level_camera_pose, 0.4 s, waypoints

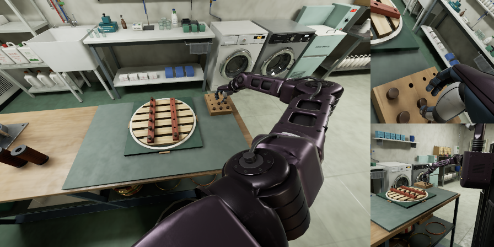R 204 485 564, 0 100 -1, -55 0 84, 25, tips 12 21 104, 20 58 105, 6 59 105, -9 34 55, -18 33 50. Base. Head -38 52. Camera 570, 0 78 62, 100 0 0
R551621391500600499445500584025t500500500i500500500m500500500r500500500l500500500 B500500500 E500500

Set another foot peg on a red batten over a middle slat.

R552628392500600500446500584026t500501500
